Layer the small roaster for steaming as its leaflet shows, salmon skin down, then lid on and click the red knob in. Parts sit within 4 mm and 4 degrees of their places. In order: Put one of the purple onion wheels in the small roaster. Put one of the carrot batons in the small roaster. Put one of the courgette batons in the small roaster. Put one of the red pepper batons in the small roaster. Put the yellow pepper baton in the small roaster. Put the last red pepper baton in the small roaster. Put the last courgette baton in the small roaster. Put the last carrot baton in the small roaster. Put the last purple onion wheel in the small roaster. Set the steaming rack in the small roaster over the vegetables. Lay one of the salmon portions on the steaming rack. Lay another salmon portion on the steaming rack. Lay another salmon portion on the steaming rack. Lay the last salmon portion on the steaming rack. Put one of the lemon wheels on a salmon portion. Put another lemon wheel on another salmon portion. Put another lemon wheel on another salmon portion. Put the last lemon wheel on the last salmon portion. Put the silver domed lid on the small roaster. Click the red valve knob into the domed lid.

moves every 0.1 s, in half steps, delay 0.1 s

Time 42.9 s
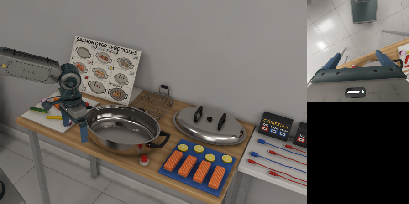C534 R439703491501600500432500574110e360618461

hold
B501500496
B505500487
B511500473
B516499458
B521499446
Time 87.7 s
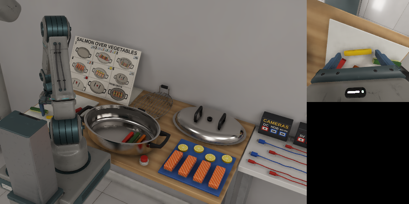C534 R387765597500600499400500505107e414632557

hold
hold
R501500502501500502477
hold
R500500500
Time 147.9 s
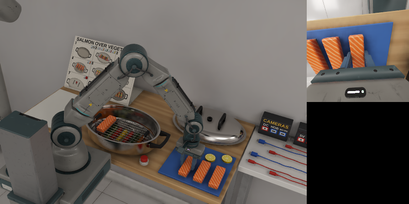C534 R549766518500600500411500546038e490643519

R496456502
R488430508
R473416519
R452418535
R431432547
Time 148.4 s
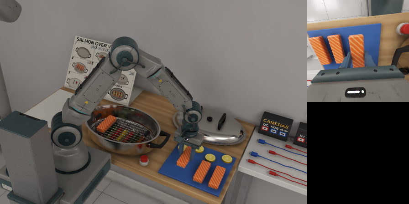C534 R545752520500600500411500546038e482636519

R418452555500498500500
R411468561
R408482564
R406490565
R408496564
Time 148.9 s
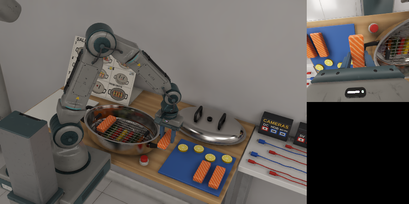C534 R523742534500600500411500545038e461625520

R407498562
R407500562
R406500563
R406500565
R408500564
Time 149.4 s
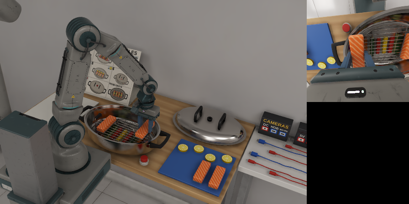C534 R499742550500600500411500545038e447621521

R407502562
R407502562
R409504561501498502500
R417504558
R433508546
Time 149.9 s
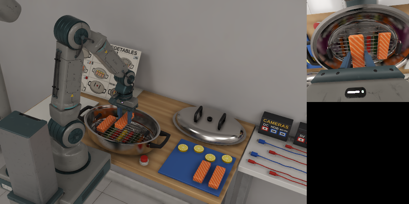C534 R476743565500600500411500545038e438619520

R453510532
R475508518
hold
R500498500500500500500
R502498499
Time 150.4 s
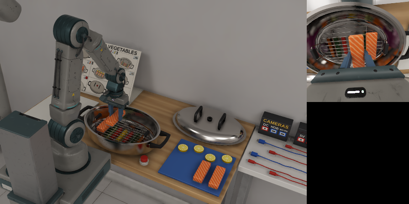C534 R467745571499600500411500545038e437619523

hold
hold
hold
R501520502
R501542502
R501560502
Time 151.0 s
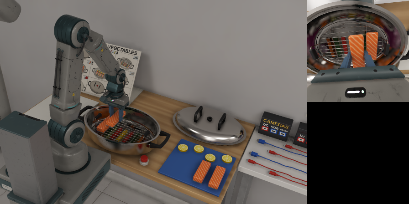C534 R467747571500600500411500545038e438620524

R501562502500502500500
R500550500
R500536500500500500510
R499518498500500500506
hold
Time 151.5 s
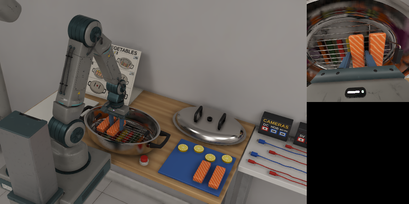C534 R467760572499600500411500545048e446624535

hold
hold
hold
R500478500
R504454498
R514432492
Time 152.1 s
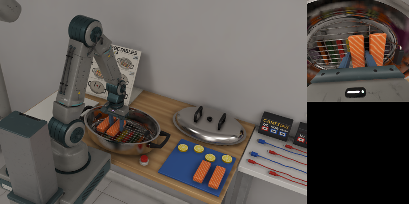C534 R467759572499600500411500545044e446624535

R530428480500500500503
R559446462
R582472445
R596490436
R601494436500500500503
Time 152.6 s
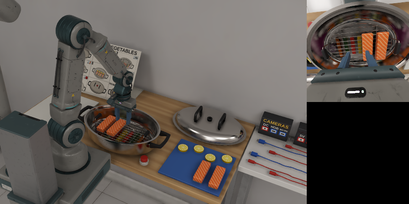C534 R478745564500600500411500545047e440620522

R600496435
R600498435
R600498435
R600498435499500498504
R599500433
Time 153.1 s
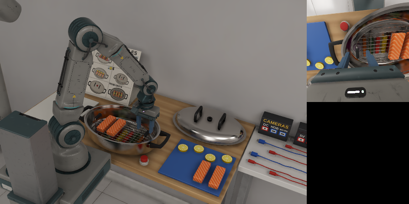C534 R504744548499600500411499545050e450622522

R599502433
R598502435
R600502435500500500504
R600506435
R600508435
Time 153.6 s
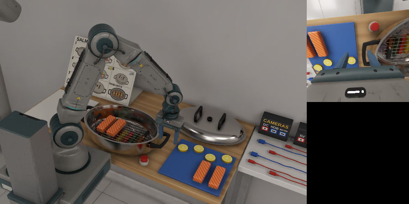C534 R529744532499600500411499545058e465627521

R598510435
R596514436
R593522438
R587530445
R564536457
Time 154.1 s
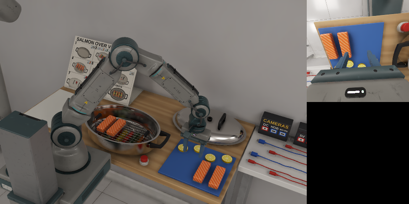C534 R554747516499600500411499545058e484637517

R539536475
R517524490
hold
hold
hold
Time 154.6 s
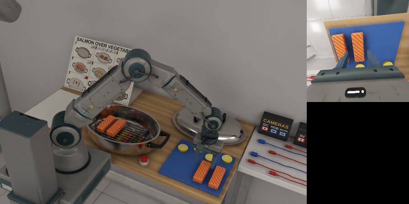C534 R564754510499600500411499545058e493645515

hold
R497514499499498498500
R495530498
R493544499
R497548499
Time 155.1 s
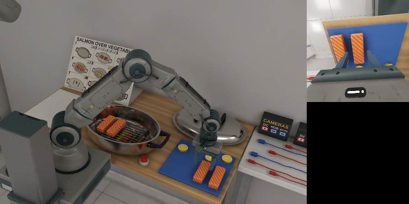C534 R564758510500600500410500545058e494646515

R498542501
R500532500
R500516500
hold
hold
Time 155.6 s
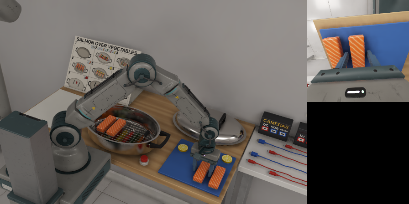C534 R563766510500600500411500545058e497650515

R500500500500500500476
R500500500
hold
hold
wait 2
R498480501
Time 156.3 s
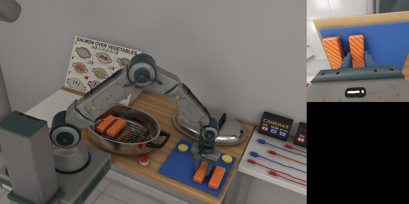C534 R563766510500600500411500545038e497650515

R496456502
R483430512
R466420522
R443424539
R427438551
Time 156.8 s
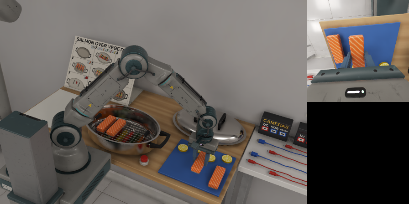C534 R559752513501600500411501545038e490642516

R415456559
R409468561
R407478562
R407484562
R406490565
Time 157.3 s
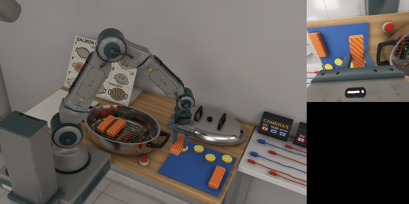C534 R536743527501600500410501545038e471629520

R406494565
R406498565
R406500563
R406500563
R406500563
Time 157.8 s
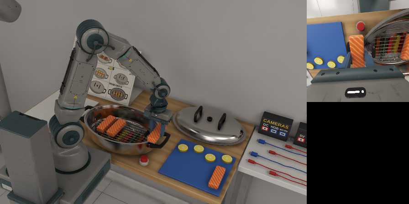C534 R512742543501600500411501545038e454623521

R406500565
R408502564
R411504561
R416506556
R433508546
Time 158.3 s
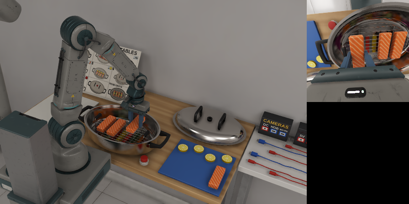C534 R489743558501600499410501545038e443620521

R451508533
R474506516
hold
R500500500
hold
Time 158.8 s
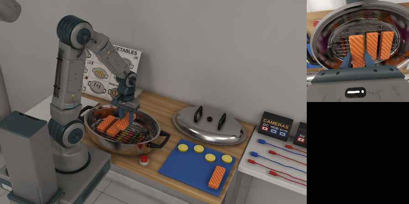C534 R480744564500600500410500544038e440620522

hold
hold
hold
R501520502499502498500
R501544502
R503562501
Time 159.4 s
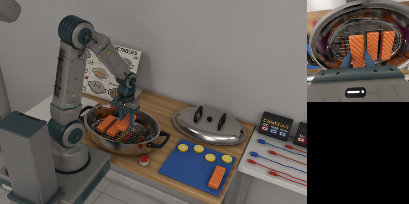C534 R480747564501600500411501545038e441620523

R502562499
R501550497
R499534498500500500510
R500518500500500500506
R500506500
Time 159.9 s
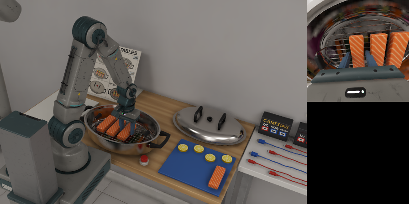C534 R480760564501600499411501545045e450624533

hold
hold
hold
R500478500
R502454499
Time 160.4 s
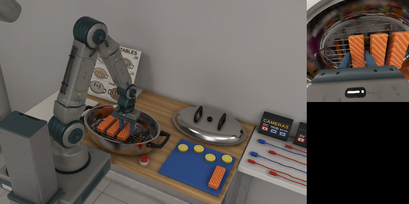C534 R480760564501600499411501545044e451624534

R514432492
R532428479500500500503
R561446461
R585472446
R598490435
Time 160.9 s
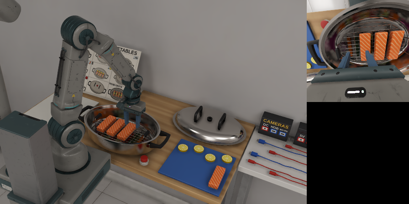C534 R489745559501600500411501545047e443620523

R602494434500500500503
R601496432
R602498434
R600498435
R600498435500498500504
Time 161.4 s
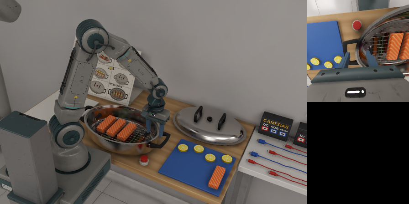C534 R515744543500600500411500545050e454623522

R599500433
R602502434
R602502434
R600502435499500498504
R597504434
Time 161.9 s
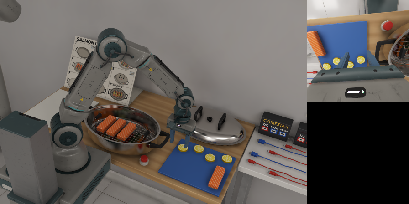C534 R541744526500600500410500544058e471629520

R600506435
R600510435500500500500
R598516435
R594522437
R588528442
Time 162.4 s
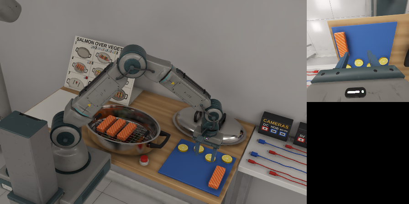C534 R566746510500600500410500544058e489641515

R566536457
R540538473
R517524490
hold
hold
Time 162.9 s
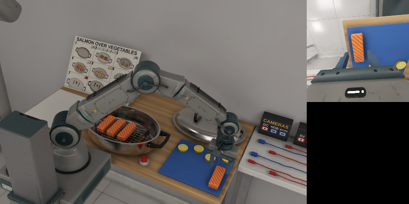C534 R578753502500600500410500544058e501654510

hold
R500500500
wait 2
R498514501500498500500
R498530501500496500500
R498546501
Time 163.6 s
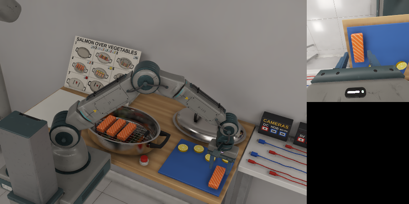C534 R578755502500600500410500544058e501654510

R499550503
R498546501
R498532501
R500516500
R501506502
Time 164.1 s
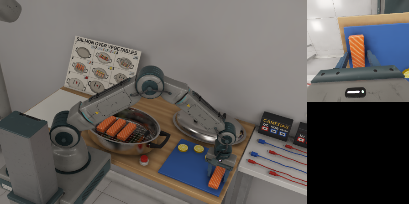C534 R578765502500600500410500543058e505659510

hold
R500500500502500499476
hold
R499498498500500500500
hold
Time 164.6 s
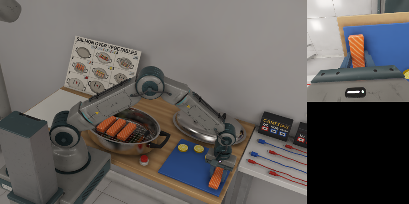C534 R578766502500600501410500543038e505659510

hold
hold
hold
R499478503
R495456504
R480432514
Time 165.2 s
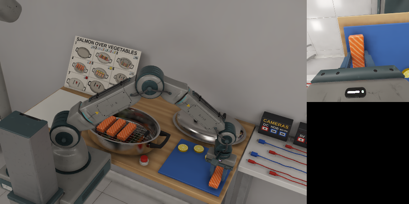C534 R578763502500600500410500543038e505659510

R461424525
R438428542
R423442553
R413458560
R407468562
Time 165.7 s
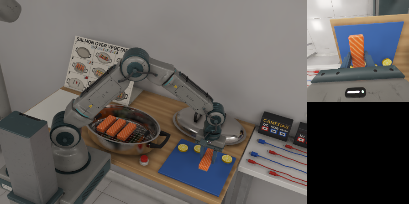C534 R565747511501600500410501543038e492644514

R406476563501502502500
R406482563
R406488563
R404492564
R404494564
